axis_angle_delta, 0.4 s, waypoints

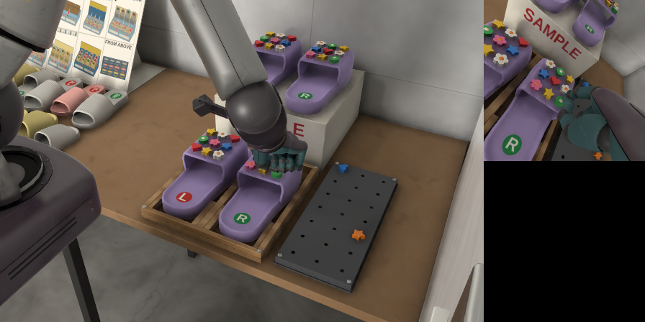R 398 -242 103, -6 0 -100, 100 -1 -6, 0, tips 33 78 94, 29 110 122, 6 40 64, -10 38 58, -22 38 54. Base. Camera -233 -516 656, 71 37 -59, 46 -89 0

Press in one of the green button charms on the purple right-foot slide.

position: 0.1 -0.1 -0.8; rotation: -0.04 -0.19 0.98 0.6; thumb: 0.0 0.0 0.0; middle: 0.0 0.0 0.0; ring: 0.0 0.0 0.0; little: 0.0 0.0 0.0
base: 0.0 0.0 0.0
